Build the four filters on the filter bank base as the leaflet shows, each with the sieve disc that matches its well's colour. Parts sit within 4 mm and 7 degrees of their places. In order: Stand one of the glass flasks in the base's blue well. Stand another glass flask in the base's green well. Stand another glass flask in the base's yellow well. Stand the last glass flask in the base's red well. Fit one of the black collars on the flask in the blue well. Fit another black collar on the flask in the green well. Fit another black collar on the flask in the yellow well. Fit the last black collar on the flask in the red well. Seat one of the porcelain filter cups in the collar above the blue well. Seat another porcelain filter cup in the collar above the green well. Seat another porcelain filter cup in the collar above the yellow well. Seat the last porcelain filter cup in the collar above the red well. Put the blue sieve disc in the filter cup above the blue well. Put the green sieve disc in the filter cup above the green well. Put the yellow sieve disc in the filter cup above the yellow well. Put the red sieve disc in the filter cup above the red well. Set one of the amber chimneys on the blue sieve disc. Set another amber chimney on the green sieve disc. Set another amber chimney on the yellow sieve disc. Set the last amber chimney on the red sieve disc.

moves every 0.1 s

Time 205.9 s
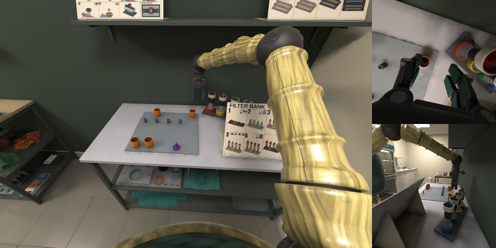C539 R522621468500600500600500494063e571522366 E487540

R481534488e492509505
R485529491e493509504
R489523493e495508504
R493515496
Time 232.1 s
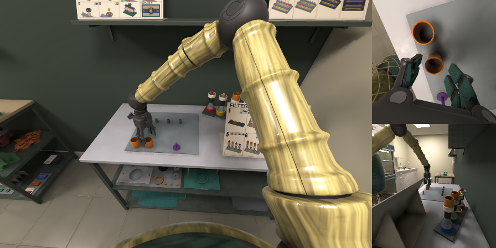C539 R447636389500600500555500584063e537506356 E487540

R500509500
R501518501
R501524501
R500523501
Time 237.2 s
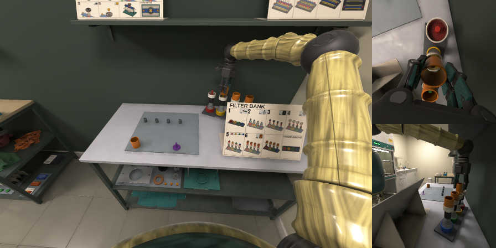C539 R569604471500600500562500579045e602523358 E487540

R499505499
hold
R499501499
hold
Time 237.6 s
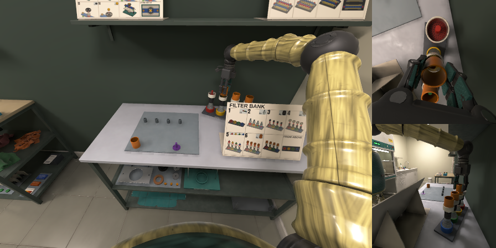C539 R569605471500600500562500579045e602524358 E487540

R499500500
hold
hold
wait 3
R499498499
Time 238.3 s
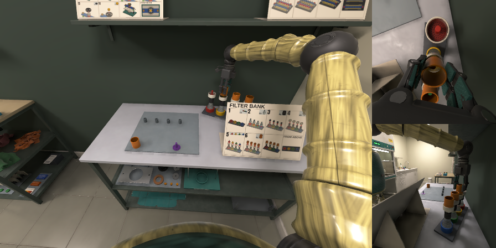C539 R569605471500600500562500579045e602524358 E487540

hold
R499498499
R499499499
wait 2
R500502499
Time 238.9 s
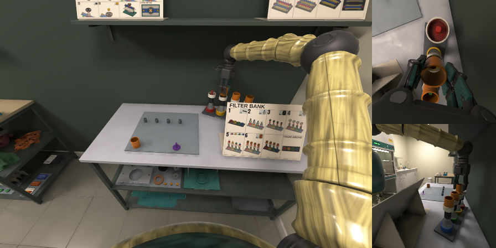C539 R569605471500600500562500579045e602524358 E487540

R500504499
R500505499
R499505499
R499505499
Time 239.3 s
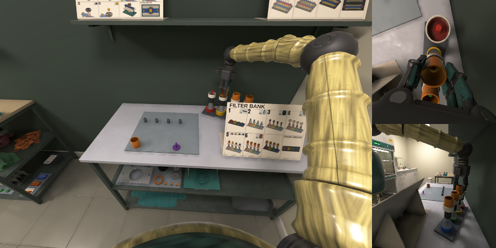C539 R569607471500600500562500579045e602524358 E487540

R499505499e503505502
R499505499
R500505500
R500505500
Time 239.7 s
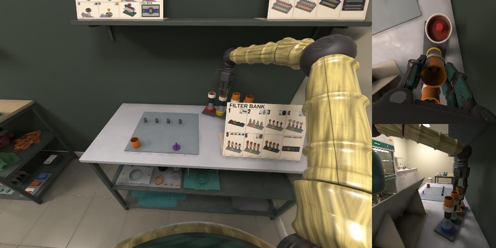C539 R569610471500600500562500579045e603526358 E487540

R499505499
R499505499
R500505499
R500505500
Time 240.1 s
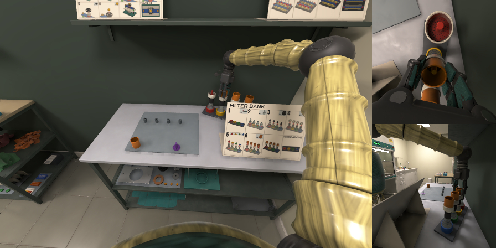C539 R569612471500600500562500579045e603527359 E487540

R499504500
R499499500
hold
hold
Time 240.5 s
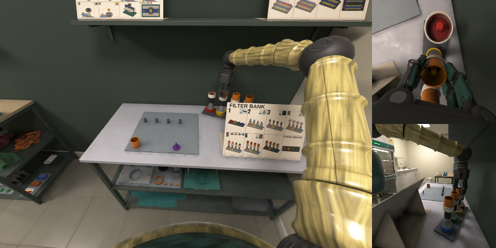C539 R569612471500600500562500579045e603527359 E487540

hold
hold
hold
R500499499500500500518
R500497499
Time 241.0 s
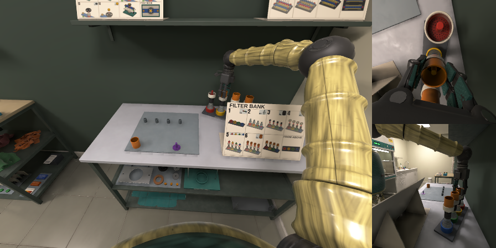C539 R569612471500600500562500579050e603527359 E487540

R499491499
R499483500
R498473499
R494467497
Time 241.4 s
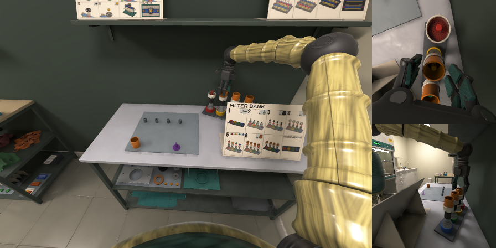C539 R569606471500600500562500579064e603524357 E487540

R482473489500501500500
R468483482500502500500e497484493
R458492477500503500500e496484493
R454498474500503500500e492483494
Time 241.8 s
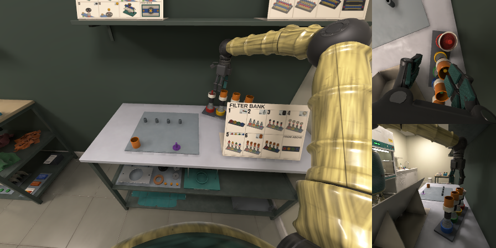C539 R557597464500600501564499577064e601516354 E487540

R453505473499502500500e490486496
R453509473499502500500e488488498
R454512474499503500500e487490499
R454513474500503501500
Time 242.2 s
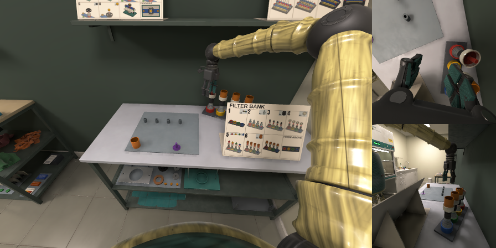C539 R537601452501600500567499574064e596511353 E487540

R454513473500502501500
R454512473500502501500
R454512473499503500500e479493502
R453513473499503500500e478495503
